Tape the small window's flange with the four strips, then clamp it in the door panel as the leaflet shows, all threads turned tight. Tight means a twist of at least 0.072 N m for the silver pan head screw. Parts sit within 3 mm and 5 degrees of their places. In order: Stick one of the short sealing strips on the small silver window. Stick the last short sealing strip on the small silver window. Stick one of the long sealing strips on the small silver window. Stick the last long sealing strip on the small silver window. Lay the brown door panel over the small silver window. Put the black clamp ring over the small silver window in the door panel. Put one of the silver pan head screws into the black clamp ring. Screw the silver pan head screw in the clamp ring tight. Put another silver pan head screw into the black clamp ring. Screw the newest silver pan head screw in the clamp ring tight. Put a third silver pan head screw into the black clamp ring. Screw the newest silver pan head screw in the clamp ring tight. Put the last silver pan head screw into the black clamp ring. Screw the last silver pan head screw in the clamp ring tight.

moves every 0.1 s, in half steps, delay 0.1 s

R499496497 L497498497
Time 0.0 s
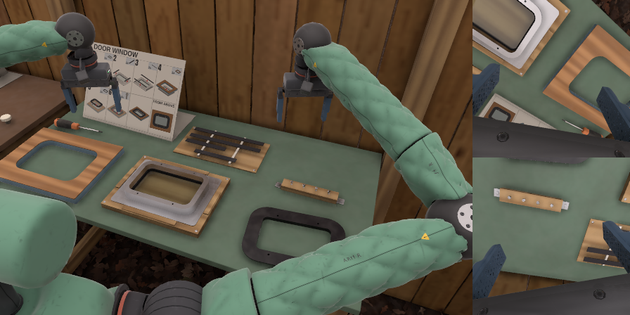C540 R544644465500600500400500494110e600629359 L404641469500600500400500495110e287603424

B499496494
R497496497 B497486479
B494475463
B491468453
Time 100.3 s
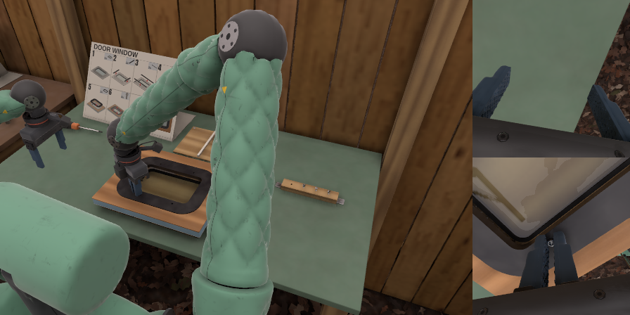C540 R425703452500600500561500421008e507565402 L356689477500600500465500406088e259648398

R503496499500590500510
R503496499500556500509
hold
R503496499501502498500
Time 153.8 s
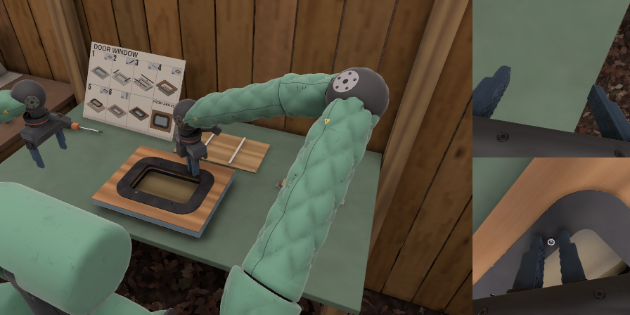C540 R465703475500600500567500426017e560595408 L356689477500600500465500406088e259648398

R501494496500396500500
R501496496500394500500e519546518
R501496498500396500500
R501496498500396500500
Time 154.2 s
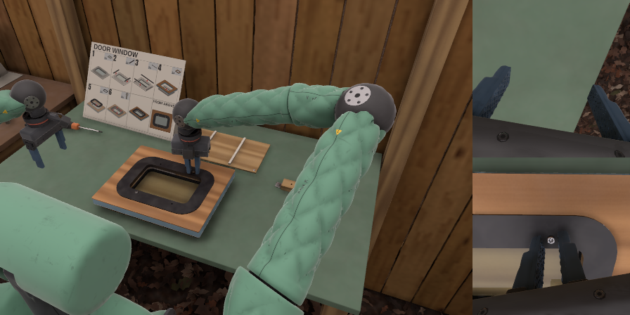C540 R465702475500600500600500499017e566604410 L356689477500600500465500406088e259648398

R501498498500396500500e512544518
R501498498500396500500
R501498496500396500500e509540514
R503498497499392502500
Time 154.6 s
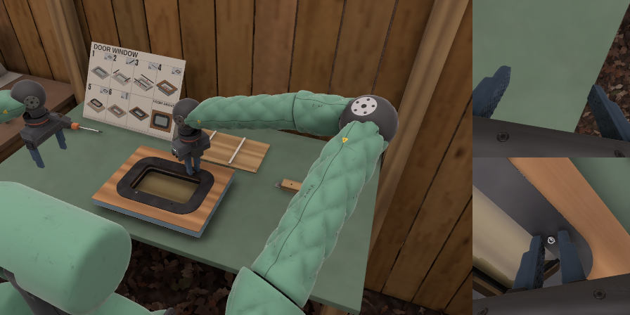C540 R465702475501600500571499570017e570612412 L356689477500600500465500406088e259648398

R503496499500394500500e507538514
R501498498500394500500
R499498497500392500500e503534514
R501500498500396500500
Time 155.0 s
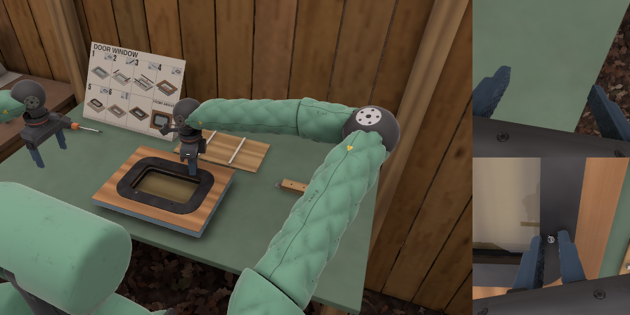C540 R465702475500600500498500600017e573619413 L356689477500600500465500406088e259648398

R503498497500396500483e501534513
R501498496500394500500
R501496498500394500500e499530513
R501498498500396500500
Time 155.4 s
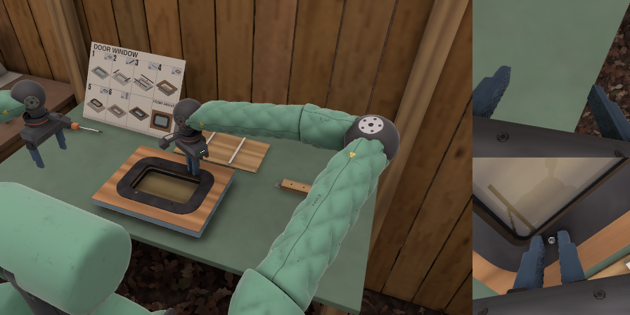C540 R465702475500600500426500567007e575625414 L356689477500600500465500406088e259648398

R501498498500396500500e499530513
R503498497500392500500
R503496499500394500500e500530511
R501498498500396500500
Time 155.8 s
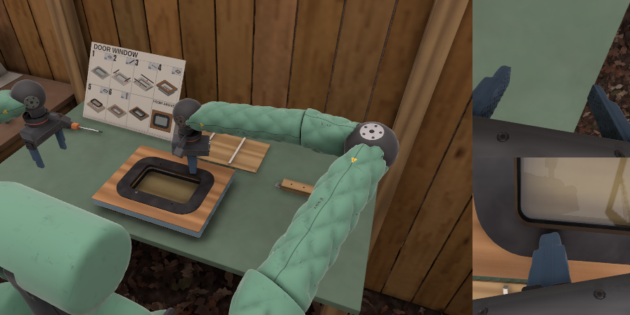C540 R465702475500600500400500493000e576631415 L356689477500600500465500406088e259648398

R501498498500400500500e496524511
R501498496500438500500
R501496496500480500500
hold
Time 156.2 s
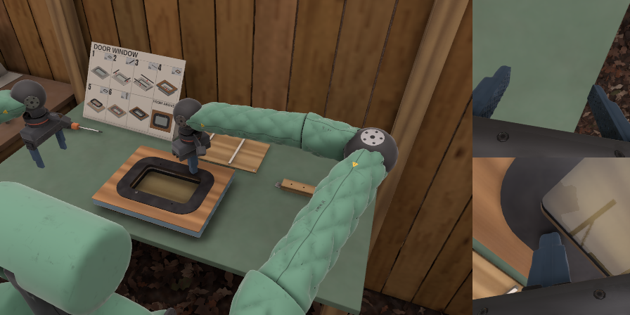C540 R465702475500600500425500434000e577634416 L356689477500600500465500406088e259648398

hold
R501504498
R501510498500508500500
R503510499500544500500
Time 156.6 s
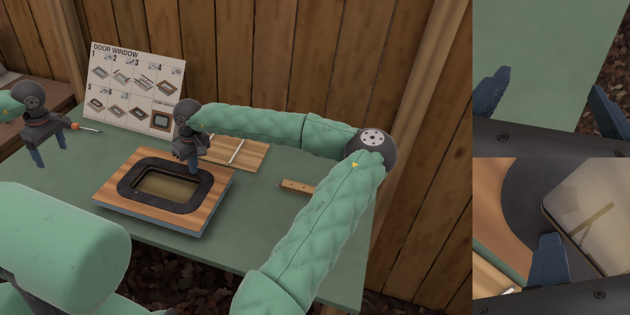C540 R465702475500600500426500433000e577635416 L356689477500600500465500406088e259648398

R503512499500584500500e489494506
R503514499500604500500e490490504
R503516499500606500500e489494506
R503518499500608500500e489492506
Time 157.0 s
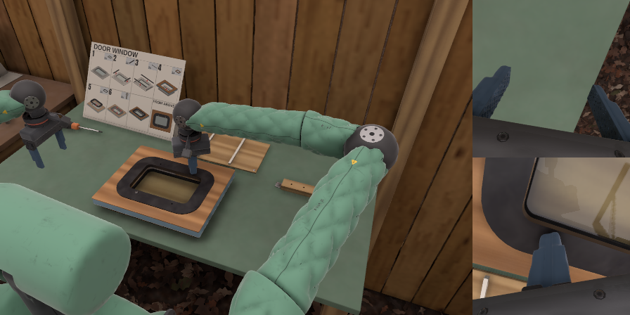C540 R465702475500600500401500488000e576632415 L356689476500600500465500406088e259648398

R503520499500610500500e487488506
R503522497500608500500e487490506
R503524497500608500500e489494506
R503524497500606500500e489494506
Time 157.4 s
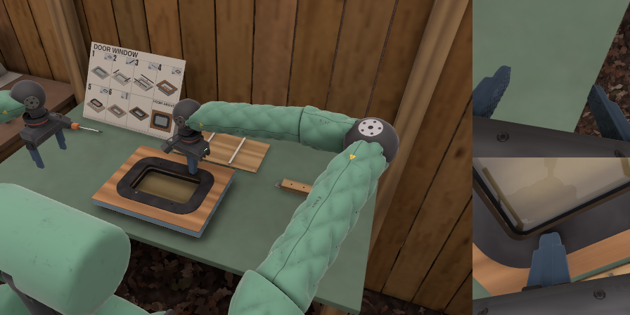C540 R465702475500600501423500564000e575627415 L356689476500600500465500406088e259648398

R503526497498606499500e486494507
R503528497497606501500e486492507
R503528497500610500500e486492507
R503528497500610500500e484490507
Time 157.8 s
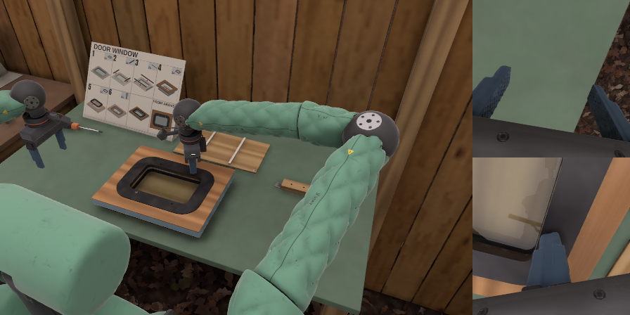C540 R465702475500600500493500600000e573622414 L356689476500600500465500406088e259648398

R503528497500608500500e483488506
R503528497500608500500e482488508
R501528496498608499500e480482507
R501528496498608499500e477482508
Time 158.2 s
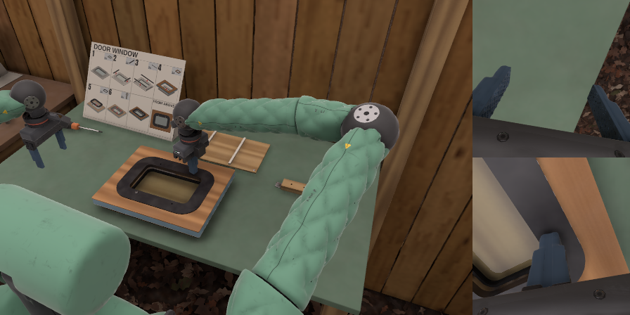C540 R465702475500600501567500574000e571616413 L356689477500600500465500406088e259648398

R501528496500606500500e478482506
R501528496500610500500e478482506
R501528496500610500500e475482507
R501528496500610500500e474478507
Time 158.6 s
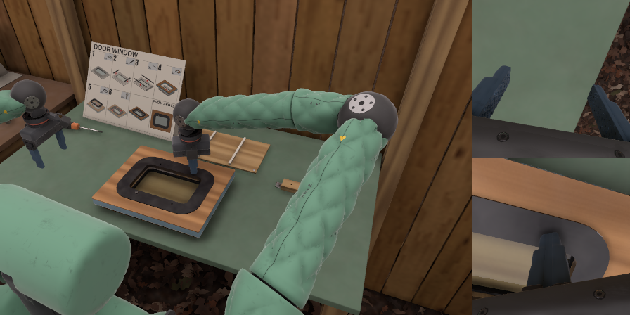C540 R466702475500600500600500502000e567608411 L356689476500600500465500406088e259648398

R501528498500606500500e469478507
R501528498500608500500e467476506
R500528500502610501500e465474506
R500528500502608501500e463472507
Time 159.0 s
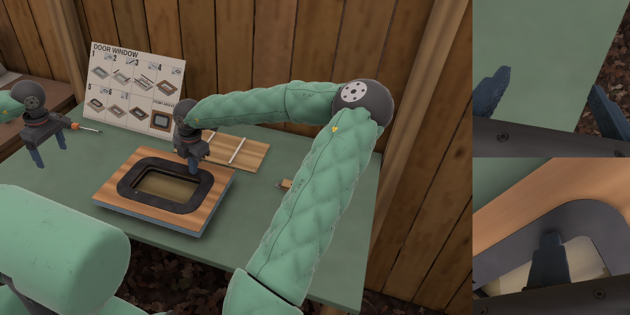C540 R465702475500600500571500430000e563600409 L356689476500600500465500406088e259648398

R502528501500608500500e459470505
R502528501500608500500e455468506
R502526501500602500500e455470504
R503516499502564501500
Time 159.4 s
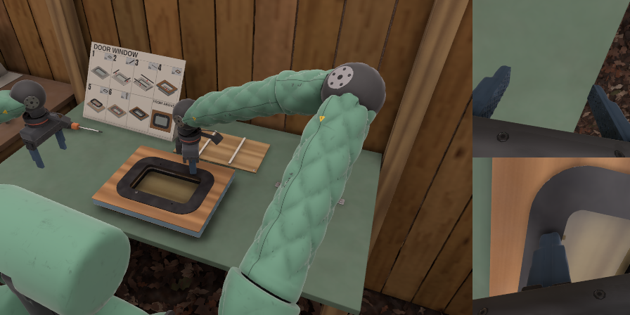C540 R465702475500600500499500400000e556590407 L356689476500600500465500406088e259648398

R504504500
R504498500
R503494499500502500520
R501492496
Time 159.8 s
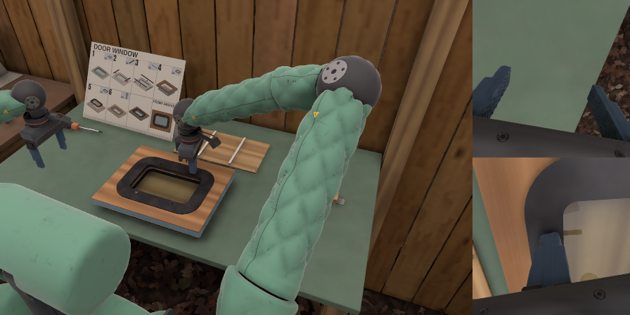C540 R465702475500600500481500402000e553587405 L356689477500600499465499406088e259648398

hold
hold
hold
hold
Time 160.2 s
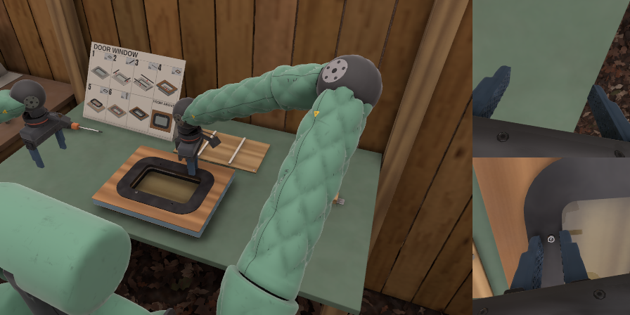C540 R465701475500600500480500402020e553586405 L356689476500600500465500406088e259648398

hold
hold
R501488496
R503478497502498501500
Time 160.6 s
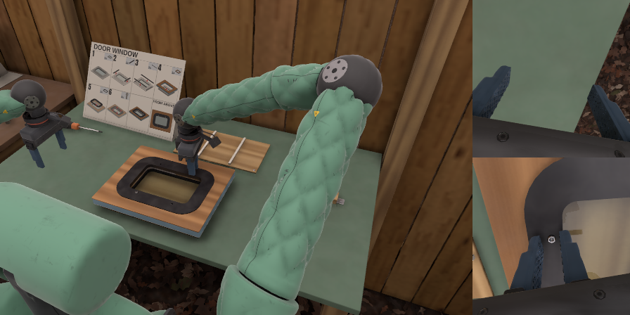C540 R465701475500600500480500402020e553586405 L356689477500600500465500406088e259648398

R517478496502490501500
R535482494500480500500
R563490493500460500500
R588496490500442500500e593562483
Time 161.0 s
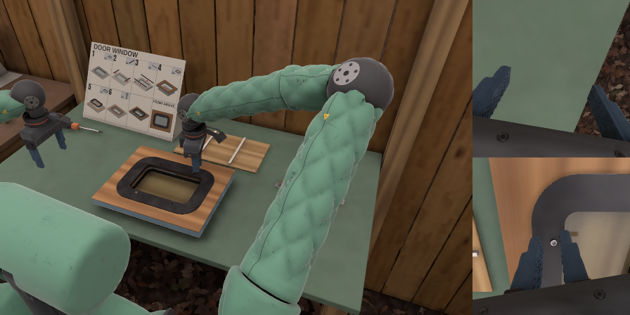C540 R470697475500600500492500400020e557586402 L356689477500600500465500406088e259648398

R604500488500432500500e613584476
R607500485500430500500e601576467
R605498486500432500500
R602496487501432498500
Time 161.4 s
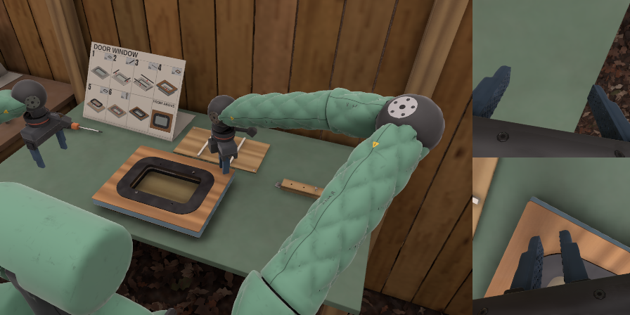C540 R493697472499600500542501409020e580599393 L357689477500600500465500406088e259648398

R602498487501430498500e577568458
R607500487500430500500e578582456
R610502488498430499500e569572450
R608500487501430498500e554556451
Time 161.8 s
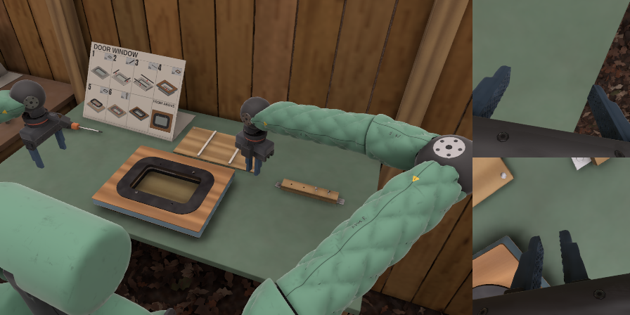C540 R516697470499600500582501443020e599614381 L356689477500600500465500406088e258648398

R607496487501430498500e547544448
R607496485500428500500e543542446
R604498488500430500500e537538450
R606500488500430500500
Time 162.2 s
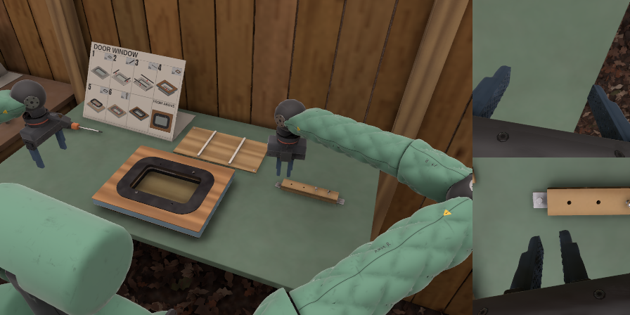C540 R539697467500600500600500493020e611624367 L356689476500600500465500406088e259648398

R601504489501432498500
R591508489501440498500
R564522491500456500500
R539536494500474500500e506516496
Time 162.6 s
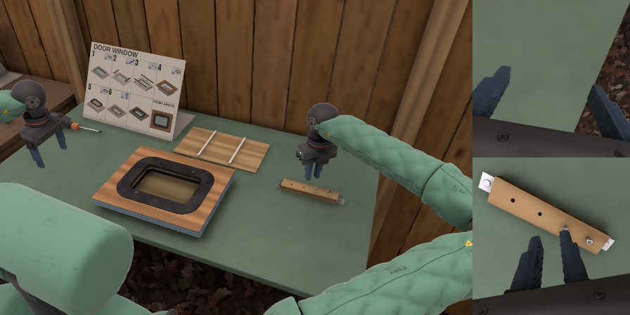C540 R560699465500600500592500539020e619633354 L356689477500600500465500406088e259648398

R519534497501488498500
R503520499501496498500
R499510497
hold
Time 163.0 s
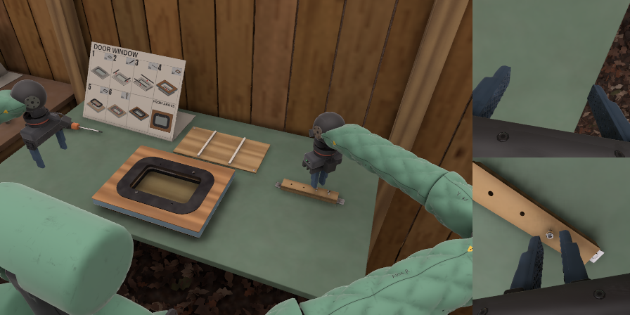C540 R563706465500600500588500547020e621636352 L356689477500600500465500406088e259648398

hold
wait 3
R498496499
hold
hold
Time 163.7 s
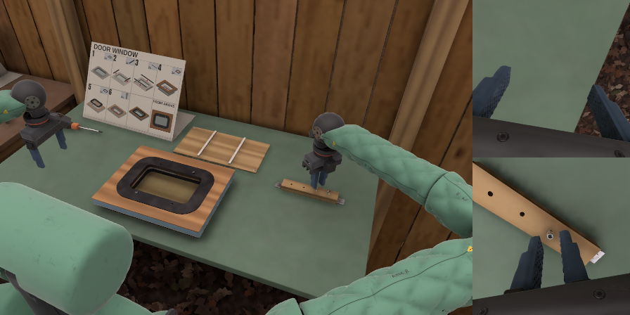C540 R563706465500600500588500547020e621636352 L356689477500600500465500406088e259648398

hold
R499508497
R499518497
R499518497
R499512497
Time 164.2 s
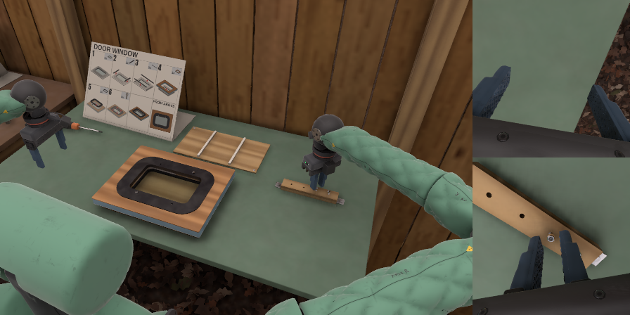C540 R563708465500600500588500547020e621637353 L356689477500600500465500406088e259648398

hold
hold
R501496498500500500480
hold
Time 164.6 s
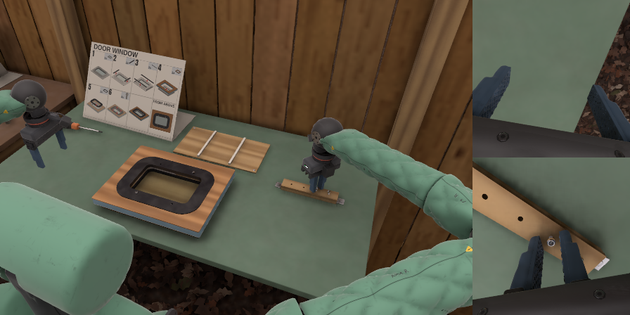C540 R563710465500600500588500547020e621638353 L356689477500600500465500406088e259648398

R498498499
hold
hold
hold
